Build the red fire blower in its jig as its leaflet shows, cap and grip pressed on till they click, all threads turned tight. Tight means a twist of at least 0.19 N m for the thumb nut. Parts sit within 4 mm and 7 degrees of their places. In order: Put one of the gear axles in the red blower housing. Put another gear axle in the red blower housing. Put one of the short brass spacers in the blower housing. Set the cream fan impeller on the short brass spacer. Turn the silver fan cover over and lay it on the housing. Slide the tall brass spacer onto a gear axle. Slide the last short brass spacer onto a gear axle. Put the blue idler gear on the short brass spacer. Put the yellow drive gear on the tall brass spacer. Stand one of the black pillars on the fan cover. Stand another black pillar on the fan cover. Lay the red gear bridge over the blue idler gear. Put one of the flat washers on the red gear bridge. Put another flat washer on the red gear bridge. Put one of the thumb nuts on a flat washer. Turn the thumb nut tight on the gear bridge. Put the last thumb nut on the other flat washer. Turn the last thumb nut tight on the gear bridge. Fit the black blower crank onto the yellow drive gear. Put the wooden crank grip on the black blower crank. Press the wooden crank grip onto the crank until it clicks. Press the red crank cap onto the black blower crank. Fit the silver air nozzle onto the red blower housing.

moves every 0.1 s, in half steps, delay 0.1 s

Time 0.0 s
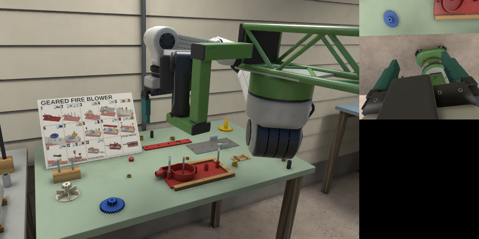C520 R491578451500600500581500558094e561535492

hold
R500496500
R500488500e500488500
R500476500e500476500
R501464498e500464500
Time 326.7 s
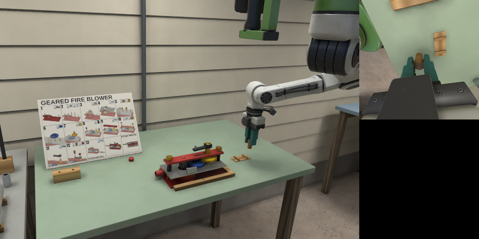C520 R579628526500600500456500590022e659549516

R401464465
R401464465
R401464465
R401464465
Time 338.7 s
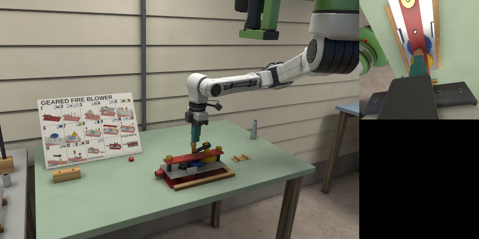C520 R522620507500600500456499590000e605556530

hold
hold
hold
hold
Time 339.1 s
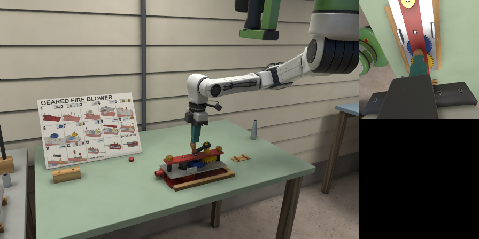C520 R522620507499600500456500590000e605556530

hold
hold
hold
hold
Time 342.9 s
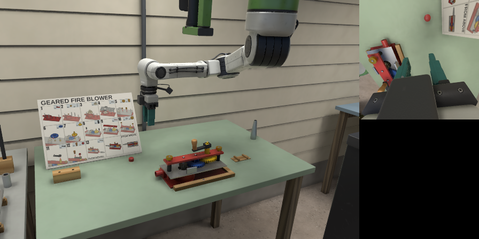C520 R473611530500600500456500590042e556551554

R476542502
R463566502
R455580506
R451590505
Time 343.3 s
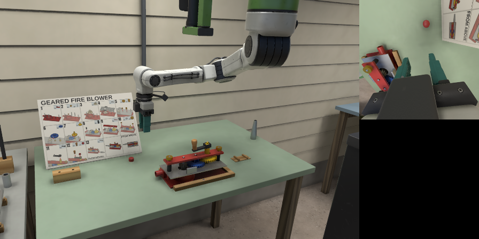C520 R466623531500600500456500590042e549557550

R450590507e449534471
R451590505e447530470
R452588506e448530466
R465574503
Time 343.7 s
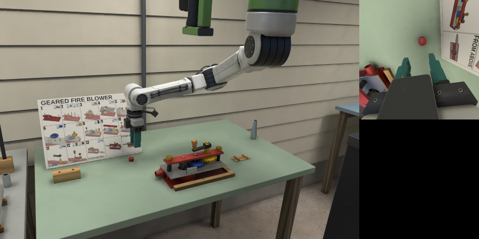C520 R456642532501600500456500590042e538564543

R479554501
R492530501
hold
hold
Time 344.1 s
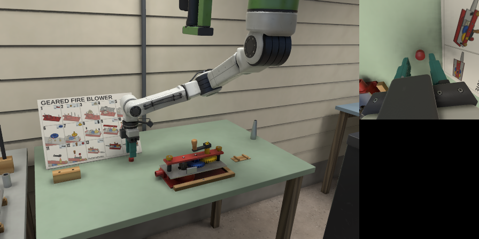C520 R453650532500600500456500590042e535567540

hold
R499510502
R499522504
R500530503
R500528500
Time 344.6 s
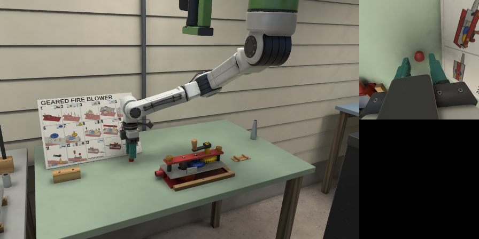C520 R453654533500600500456500590042e534569539

R501522498
R500514500
hold
hold
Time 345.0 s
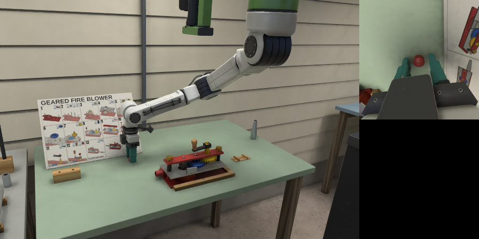C520 R453657533500600500456500590042e534571537

hold
R500500500500500500470
hold
hold
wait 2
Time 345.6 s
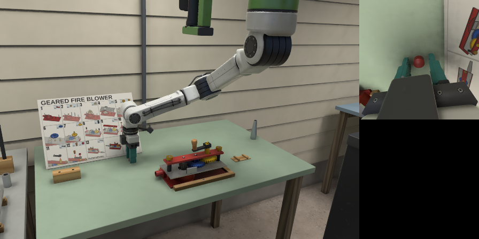C520 R453657533500600500456500590032e534571537

hold
hold
hold
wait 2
R501480498
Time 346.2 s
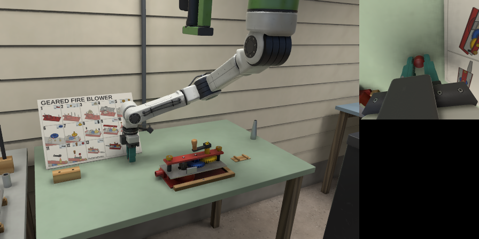C520 R453657533500600500456500590023e534571537

R505458496e511480518
R517428488e524470531
R530408480e538464536
R539396475e545464537
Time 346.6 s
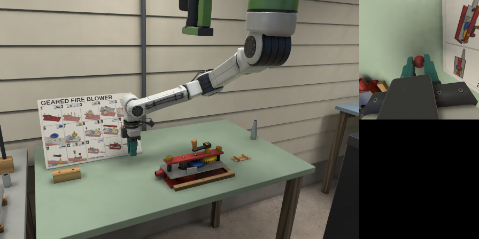C520 R457641530499600500456499590023e539565543

R543400473e540464533
R535418477
R526440482
R514468491
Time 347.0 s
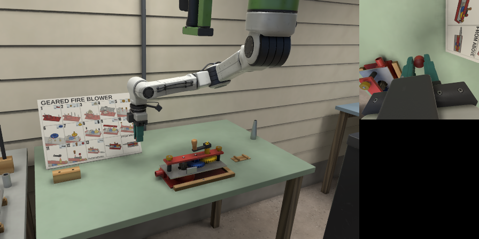C520 R464626526500600500456500590023e546559548

hold
hold
hold
B499498500
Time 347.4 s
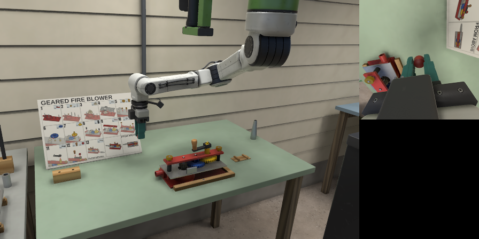C520 R464625526500600500456500590023e546559549

B496491500
R501498498 B492482500
B488473500
B485466501
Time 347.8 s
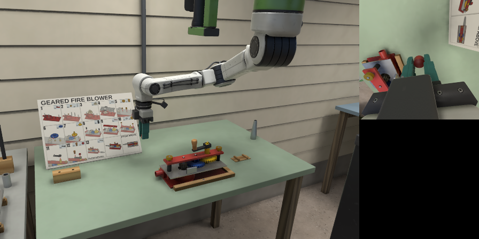C520 R472625526500600500456500590023e554559549

B482460501
B480455501
B479453500
B479454500
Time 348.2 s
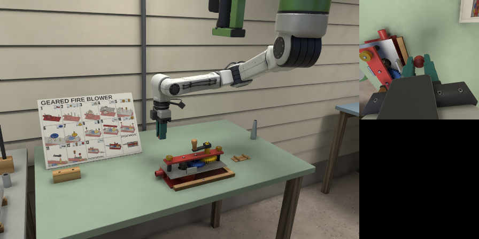C520 R492625527500600500455500590023e575559550

B480457500
B483461501
B486466501
B489474500
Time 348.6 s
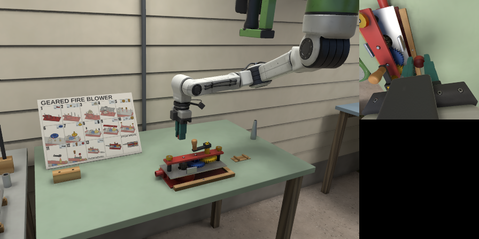C520 R511625527500600500455500589023e593559551

B492483500
hold
hold
hold
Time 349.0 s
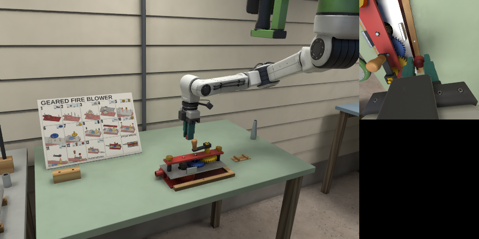C520 R515625527500600500455500589023e598559551

hold
hold
R500500500
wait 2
R514488491
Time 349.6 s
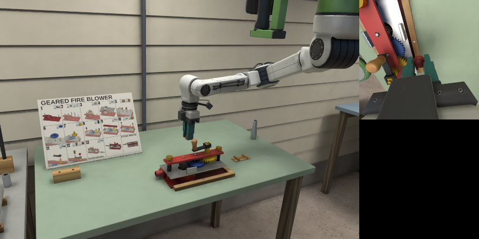C520 R516625527500600500455500589023e598559551

R531476479
R548464466
R559458459
R564454456
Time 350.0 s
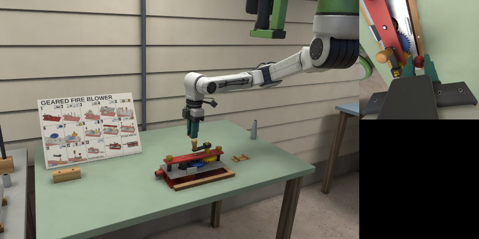C520 R523620522499600500455499589023e605558552

R563458457e537488511
R551476463
R535494474
R518504486
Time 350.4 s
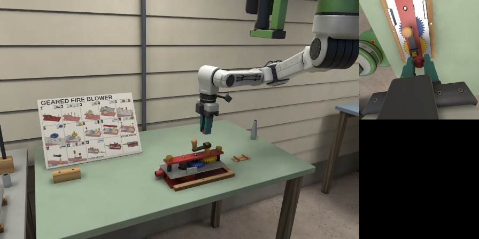C520 R534613514500600500455500589023e611557554

hold
hold
hold
R500510500
R502520501
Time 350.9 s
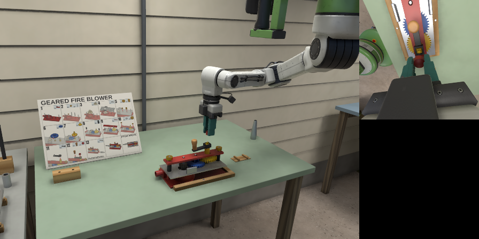C520 R536614513500600500455500589023e612558554

R503526502
R502524501
R500520500
R500514500
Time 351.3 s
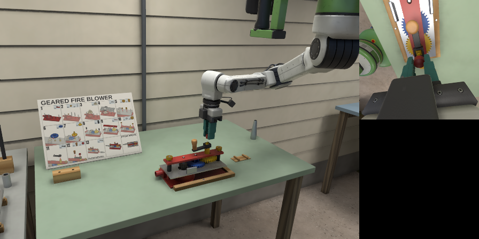C520 R536619514500600500455500589023e613561553

R500508500
R500506500
hold
hold
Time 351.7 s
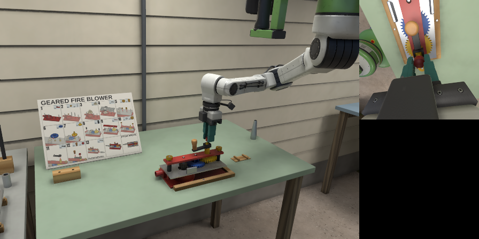C520 R536621514500600500455500589023e613561552

hold
R500502500
R500504500
R500506500
R500506500
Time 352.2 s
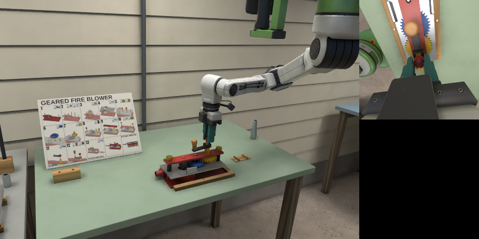C520 R536622514500600500455500589023e613562552

R500508500
R503508500
R500500500
R500500500
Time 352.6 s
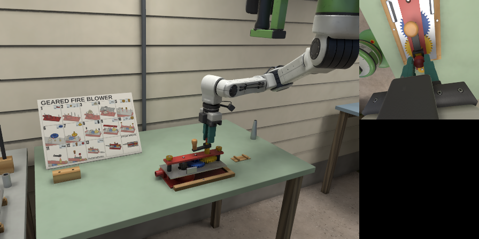C520 R536622514500600500455500589023e613562552

hold
hold
hold
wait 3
R500500497
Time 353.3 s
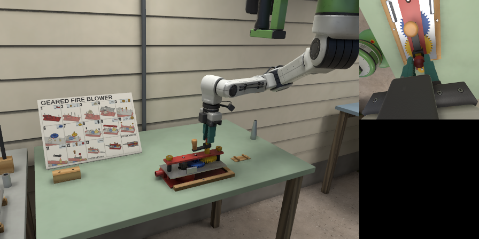C520 R536622514500600500455500589023e613562552

hold
R501500498
R503500500
hold
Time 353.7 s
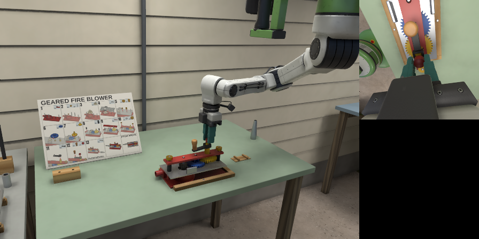C520 R536622514500600500455500589023e613562552

R502500501
R500500503
hold
R499500502
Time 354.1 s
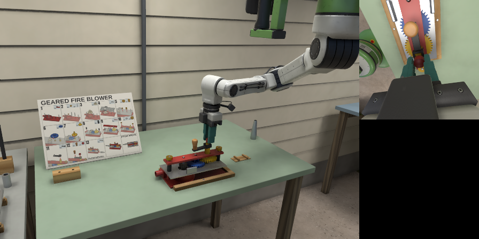C520 R536622514500600500455500589023e613562552

hold
R497502500
hold
R500502497
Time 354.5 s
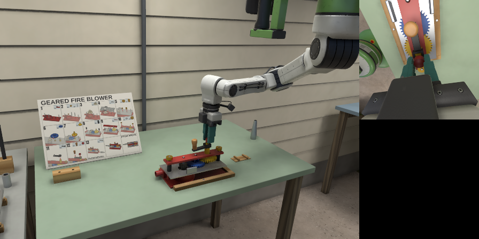C520 R536622514500600500455500589023e613562552

hold
R501504498
hold
R503506500
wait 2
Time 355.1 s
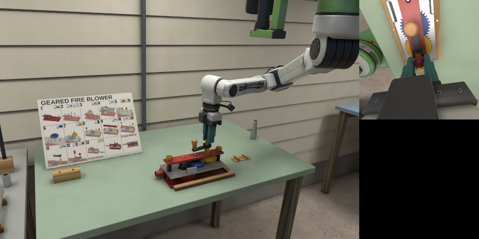C520 R536622514500600500455500589023e613562552

hold
R500502497
R500500497
hold
R498500499
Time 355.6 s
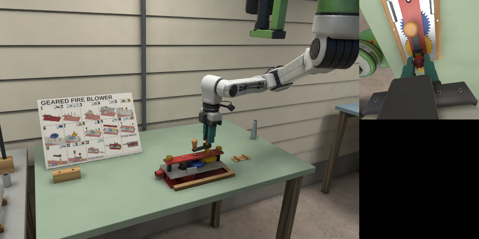C520 R536622514500600500455500589023e613562552

R497500500
R499500502
R500500503
R502500504
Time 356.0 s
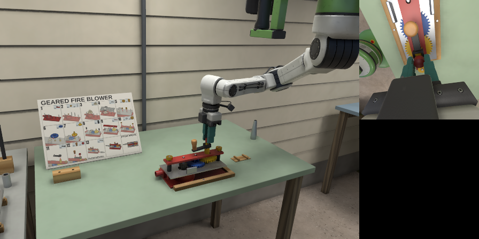C520 R536622514500600500455500589023e613562552

R503500502
R504502501
R504502498
R502500497
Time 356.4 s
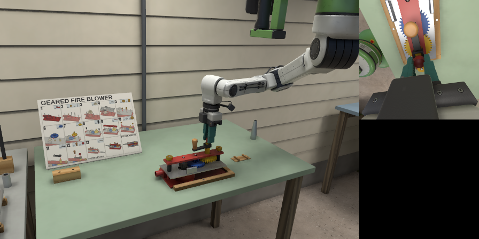C520 R537622514500600500455500589023e614562552

R501500496
hold
R498502496
R497502498
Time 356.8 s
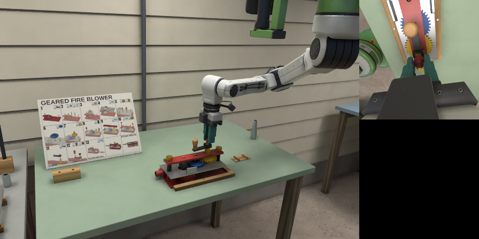C520 R537622513500600500455500589023e613562552

R497504500
R500506503
hold
hold
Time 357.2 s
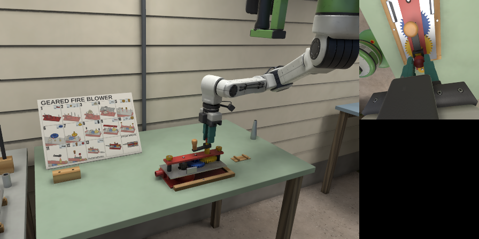C520 R536622514500600500455500589023e613562552

hold
R501502498
R501500498
R502500501
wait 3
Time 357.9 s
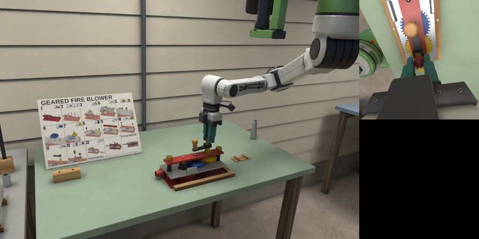C520 R536622514500600500455500589023e613562552

R499500502
R497500500
hold
hold
hold
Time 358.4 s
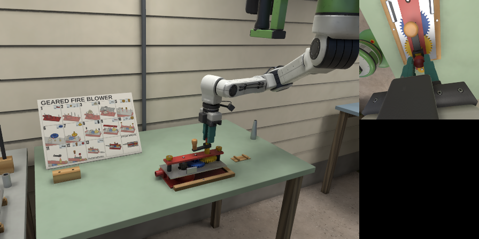C520 R536622514500600500455500589023e613562552

R500502497
hold
R501502498
R503502500
